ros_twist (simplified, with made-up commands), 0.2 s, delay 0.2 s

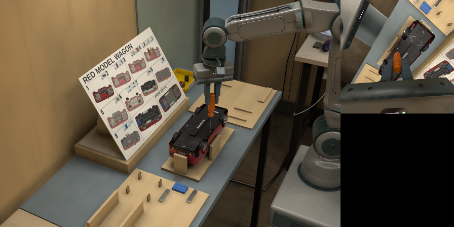R 414 134 225, 1 0 -100, 75 66 1, 17. Camera -48 1219 983, 40 -72 -57, -88 -48 -2

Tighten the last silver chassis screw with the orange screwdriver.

twist: {linear: {x: -0.001, y: 0.003, z: -0.017}, angular: {x: -0.01, y: 0.01, z: 1.18}}
gripper: {position: 0.000}
